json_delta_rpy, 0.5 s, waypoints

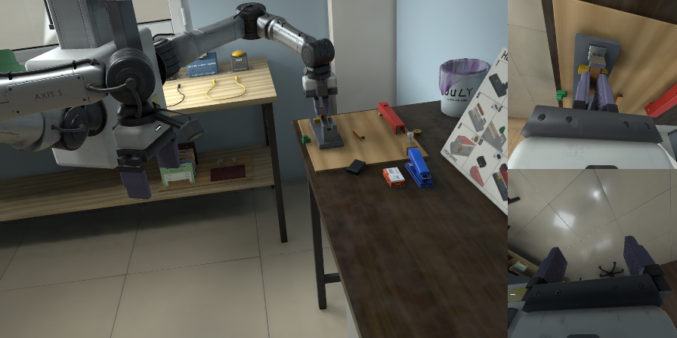R 379 -423 275, 0 0 -100, 0 -100 0, 94. L 472 380 70, 0 0 -100, 93 37 -1, 12. Base. Camera 837 -1093 669, -34 82 -46, 94 32 -12

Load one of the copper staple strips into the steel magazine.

{"right": {"position": {"x": 0.3, "y": 0.1, "z": 0.1}}, "left": {"position": {"x": 0.2, "y": 1.6, "z": -2.3}, "grip": 0.29}}
